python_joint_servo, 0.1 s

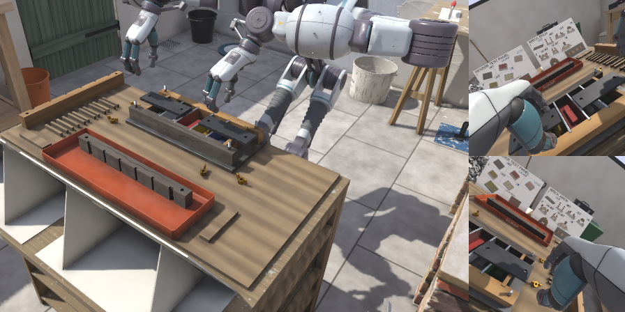R joints 125 63 -70 125 67 -86 59, 690 -242 983, 1 0 -100, 100 0 1, 49, tips 21 23 153, 30 93 155, 6 93 155. L joints -34 132 81 127 66 -72 83, 680 63 957, 3 -11 -99, -100 7 -4, 48, tips 21 -24 153, 30 -93 154, 6 -92 155. Torso joints 273. Base. Camera 1564 713 1571, -67 -44 -60, -58 81 4
right.servo_j([2.175, 1.108, -1.229, 2.176, 1.172, -1.506, 1.033])
right.gripper.move(0.049)
right.move_thumb(0.021, 0.023, 0.153)
right.move_index(0.030, 0.093, 0.155)
right.move_middle(0.006, 0.093, 0.155)
left.servo_j([-0.593, 2.311, 1.406, 2.211, 1.152, -1.252, 1.446])
left.gripper.move(0.048)
left.move_thumb(0.021, -0.024, 0.153)
left.move_index(0.030, -0.093, 0.154)
left.move_middle(0.006, -0.092, 0.155)
torso.move(0.273)
base.move(0.000, 0.000, 0.000)

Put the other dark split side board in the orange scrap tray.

right.servo_j([2.176, 0.990, -1.259, 2.139, 1.118, -1.532, 1.103])
right.move_thumb(0.022, 0.024, 0.153)
right.move_index(0.030, 0.092, 0.155)
right.move_middle(0.006, 0.092, 0.155)
left.servo_j([-0.630, 2.180, 1.416, 2.186, 1.172, -1.110, 1.303])
left.move_thumb(0.021, -0.023, 0.153)
